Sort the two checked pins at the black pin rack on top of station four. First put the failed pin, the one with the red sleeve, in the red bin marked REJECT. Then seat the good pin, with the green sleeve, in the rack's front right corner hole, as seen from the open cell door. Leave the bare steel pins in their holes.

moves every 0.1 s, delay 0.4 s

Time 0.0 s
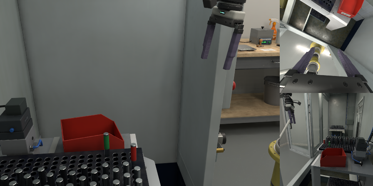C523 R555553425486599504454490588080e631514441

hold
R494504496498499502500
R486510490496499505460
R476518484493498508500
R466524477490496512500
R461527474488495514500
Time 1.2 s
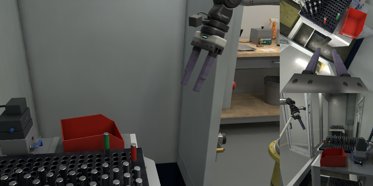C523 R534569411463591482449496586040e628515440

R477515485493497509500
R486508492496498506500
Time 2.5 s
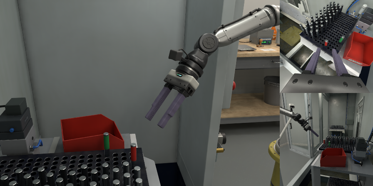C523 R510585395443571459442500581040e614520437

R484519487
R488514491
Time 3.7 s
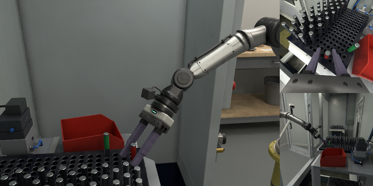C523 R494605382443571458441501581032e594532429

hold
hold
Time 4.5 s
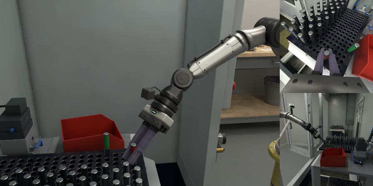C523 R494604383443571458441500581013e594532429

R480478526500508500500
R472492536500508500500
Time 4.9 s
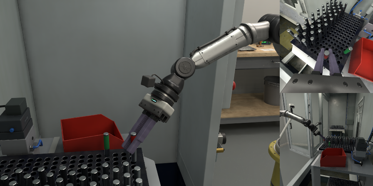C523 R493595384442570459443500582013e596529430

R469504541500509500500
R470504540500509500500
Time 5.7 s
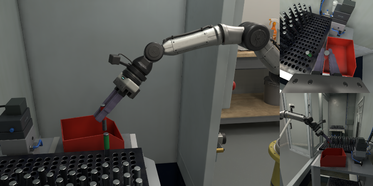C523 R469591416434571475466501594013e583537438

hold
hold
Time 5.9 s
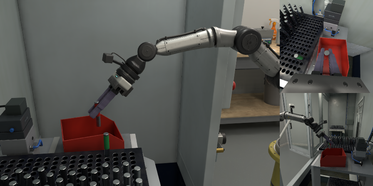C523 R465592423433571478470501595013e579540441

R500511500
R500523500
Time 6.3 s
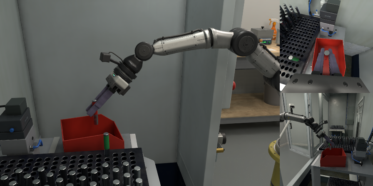C523 R463592425432571479472501596013e578541441

R500538500
R500529500
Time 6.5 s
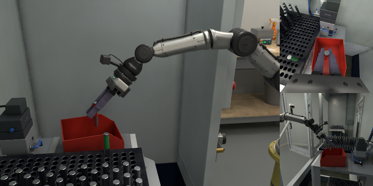C523 R463595425433571479472501596013e578541441

R500520500
R501514500
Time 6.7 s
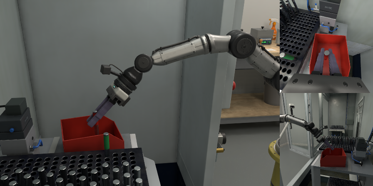C523 R463604425432571479472501596013e577543441

R500506500
R500502500
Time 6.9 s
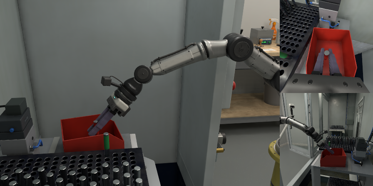C523 R463611425432571479472501596013e575545441

hold
hold
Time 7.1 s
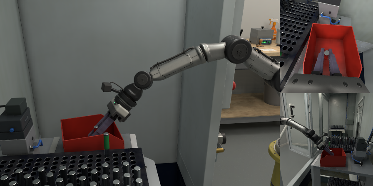C523 R463615425432571479472501596013e574546441

R500501500500500500527
hold
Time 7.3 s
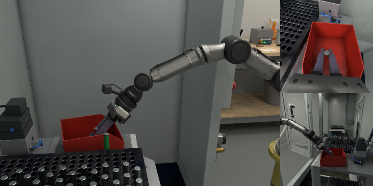C523 R463616425432570479472501596013e574547441

hold
hold
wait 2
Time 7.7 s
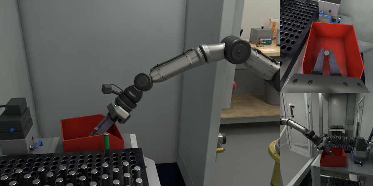C523 R463616425432570479472501596016e574547441

R503496501
R507488502
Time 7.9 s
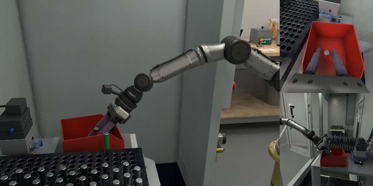C523 R463616425432571479472501596040e574547441

R512478504
R518470505
R523465501
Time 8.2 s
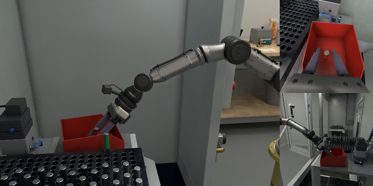C523 R463616425432571479472501596040e574547441

R526465492500498500500
R527471480501495500500
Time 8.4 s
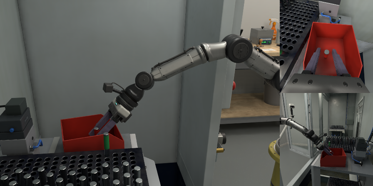C523 R464614425432570479472501596040e576545441

R525478470500491501500
R523484463500489501500
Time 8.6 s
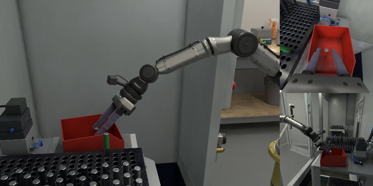C523 R468608426432570479472501596040e580540442

R521489462500489501500
R517493467500491501500
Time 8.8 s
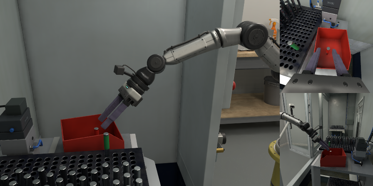C523 R474600425432570478470501596040e586535442

R511496477500493500500
R506497487500496500500
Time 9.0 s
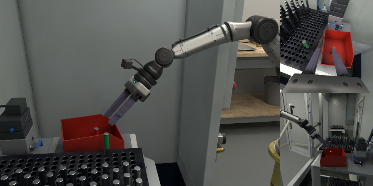C523 R479595418433570474465500593040e592531440

hold
R501500499
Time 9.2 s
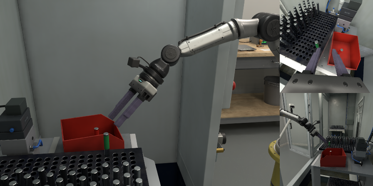C523 R484592410435569469457500590040e595529438

hold
hold
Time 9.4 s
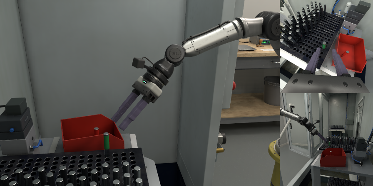C523 R487591404436569466452499588040e596529437

R494506496
R488513493499499500500
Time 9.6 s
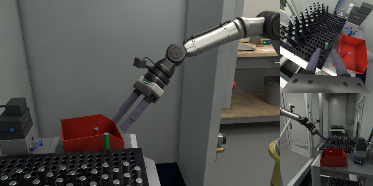C523 R487591403437569465451499587040e597528436

R483520490
R480522488
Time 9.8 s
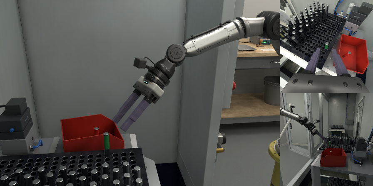C523 R487591403437569465451499587040e597528436

R482520488
R486515491
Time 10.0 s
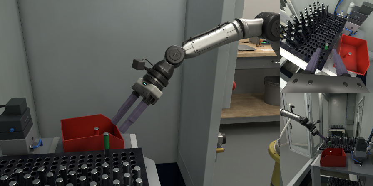C523 R486593402437569465451500587040e596529436

R489511494
R492508495
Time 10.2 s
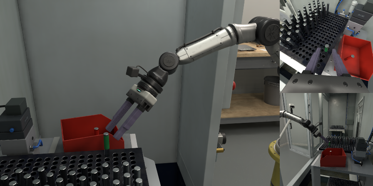C523 R482597400437569464450500587040e591532435

R496504497
hold
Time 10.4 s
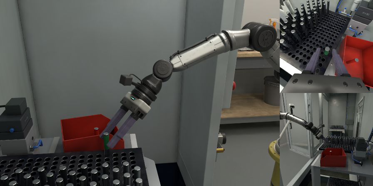C523 R478601397437569464450500587040e587536433

hold
R500500501500500500460
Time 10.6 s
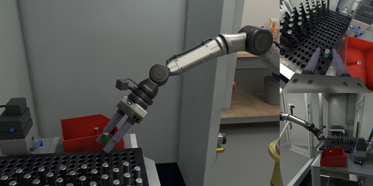C523 R476604396437569464450500587040e584538433

hold
hold
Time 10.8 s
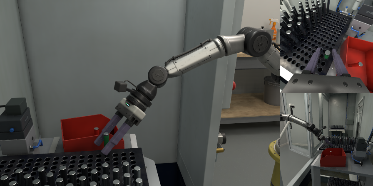C523 R475604396437569464450500587040e583539432

hold
hold
hold
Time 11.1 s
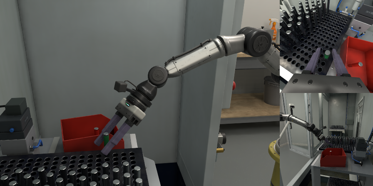C523 R475604396437569464450500587039e583539432

hold
hold
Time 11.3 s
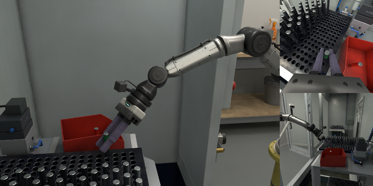C523 R475604396437569464450500587014e583539432

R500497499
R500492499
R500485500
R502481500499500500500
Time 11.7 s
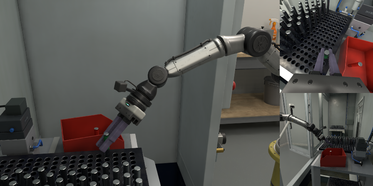C523 R475604396437569464450500587013e583539432

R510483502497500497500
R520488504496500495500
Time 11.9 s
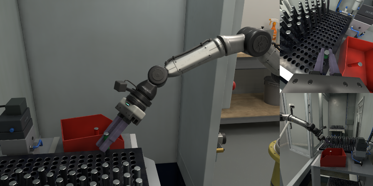C523 R475604396437569464450500587013e583539432

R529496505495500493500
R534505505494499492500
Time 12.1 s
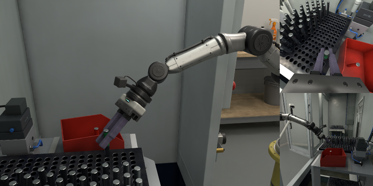C523 R475600396437569464450500587015e583538432

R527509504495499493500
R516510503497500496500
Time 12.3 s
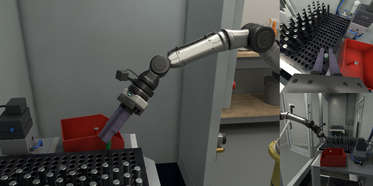C523 R478596396439569462451504587015e585536433

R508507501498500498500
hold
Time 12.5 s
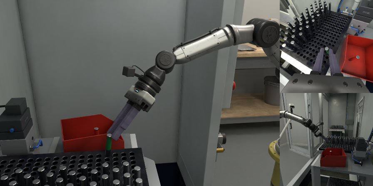C523 R485596397442571459451510586017e589533435

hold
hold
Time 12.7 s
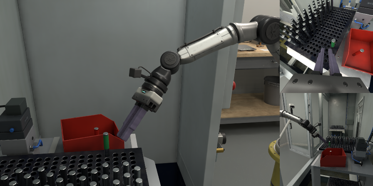C523 R490598398446572456451515586006e592531436

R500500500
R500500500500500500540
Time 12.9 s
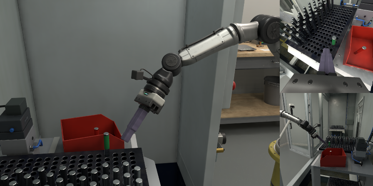C523 R491600398446571455451517586000e593531437

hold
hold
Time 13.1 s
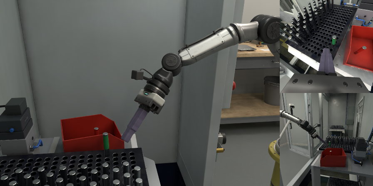C523 R491599398446571455451517586000e593531437

hold
hold
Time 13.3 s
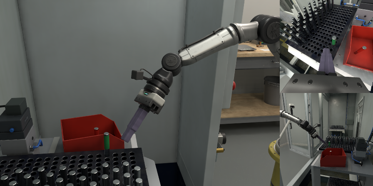C523 R491599398446572455451517586000e593531437

hold
hold
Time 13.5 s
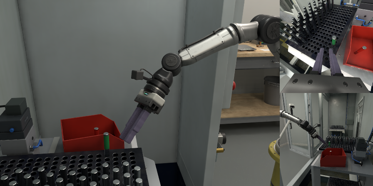C523 R491599398446572455451517586025e593531437

R492498501503500503500
R483496502506500507500
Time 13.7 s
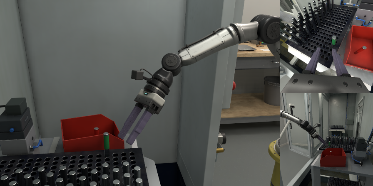C523 R491599398446572455451517586040e593531437

R476498500507501509500
R472503499507501508500
R475508496505500505500
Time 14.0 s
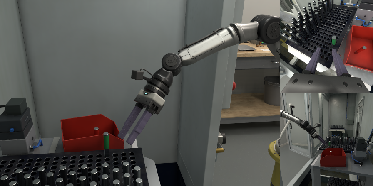C523 R491599398446572456451516586040e593531437

R482511494
R488511494
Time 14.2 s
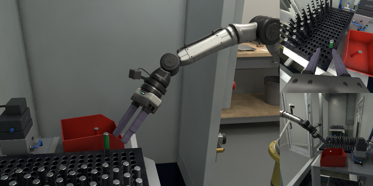C523 R486598399442570459450508586040e592532436

R491509495
R495506497
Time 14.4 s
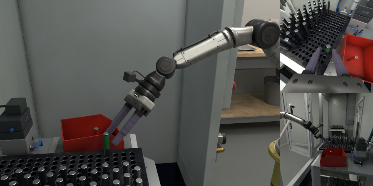C523 R480600398438569463450501587040e589534434

hold
hold
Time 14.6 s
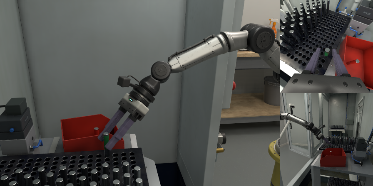C523 R477602397437569464450500587040e585537433

R500500500500501501460
hold
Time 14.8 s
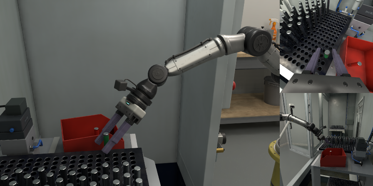C523 R475604396437569464450500587040e583539432

R500500500500500500500
R500500500
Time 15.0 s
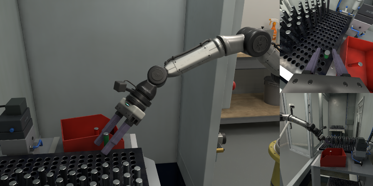C523 R475604396437569464450500587040e583539432

hold
hold
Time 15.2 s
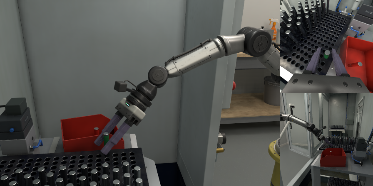C523 R475604396436568464451500587030e583539432

hold
hold
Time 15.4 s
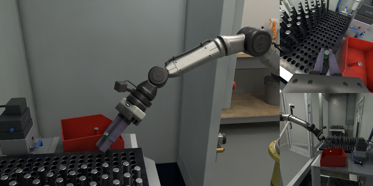C523 R475604396437569464451500587014e583539432

R500496500
R500491500
R500485500
R502482500
R511483502498500497500
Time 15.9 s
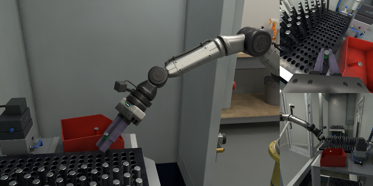C523 R475604396437569464451500587013e583539432

R521487503496500494500
R529496505494500493500
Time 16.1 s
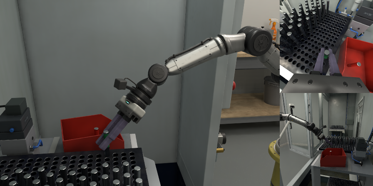C523 R475602396437569464451500587013e583539432

R533505505494500493500
R526509504495500494500
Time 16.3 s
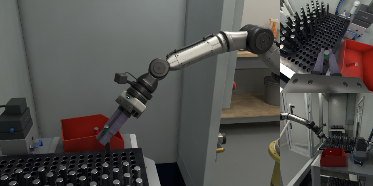C523 R476598396437569464451501587013e584537432

R516509503497500496500
R508507501
